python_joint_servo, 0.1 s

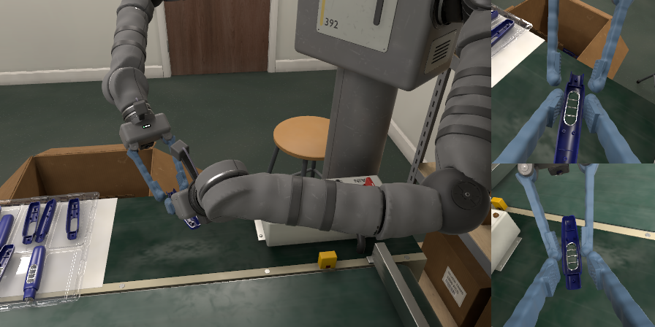R joints 73 55 -102 102 -63 34 -76, 509 -115 100, 13 78 -62, 99 -17 0, 36. L joints 49 22 -62 83 -108 75 -79, 514 -76 91, -14 -75 -65, -98 18 0, 25. Camera 866 485 657, -56 -59 -58, -73 69 1
right.servo_j([1.272, 0.965, -1.776, 1.780, -1.097, 0.596, -1.319])
right.gripper.move(0.036)
left.servo_j([0.863, 0.378, -1.081, 1.444, -1.892, 1.308, -1.386])
left.gripper.move(0.025)

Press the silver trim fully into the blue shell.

right.servo_j([1.416, 0.896, -1.866, 1.771, -1.203, 0.624, -1.133])
left.gripper.move(0.000)
